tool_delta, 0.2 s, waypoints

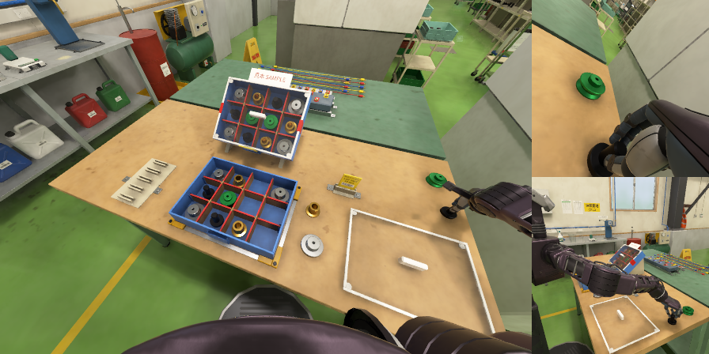R 584 488 263, 9 99 6, 82 -11 56, 13, tips 13 27 104, 20 51 105, 5 54 105, -8 34 54, -18 33 49. Base. Head 0 52. Camera 528, 0 79 62, 100 0 0

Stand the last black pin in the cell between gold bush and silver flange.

R500500500500500500488t501511497i499496499m500496498r500500498l501500498 B500500500 E500499
